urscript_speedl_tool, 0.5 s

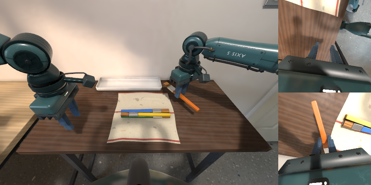R 175 332 372, 1 100 0, -88 0 -48, 20. L -204 297 215, 0 100 0, -2 0 -100, 38. Base. Head 0 41. Camera 391, 0 66 75, 100 0 0

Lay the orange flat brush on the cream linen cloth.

speedl(in_tool([-0.012, 0.113, -0.007, -0.02, 0.00, -0.73]), a=5) # right
rq_move(255) # right
speedl(in_tool([0.000, 0.000, 0.000, 0.00, 0.00, 0.00]), a=5) # left
rq_move(166) # left
set_base([0.000, 0.000, 0.000])
set_head([0.00, 0.00])
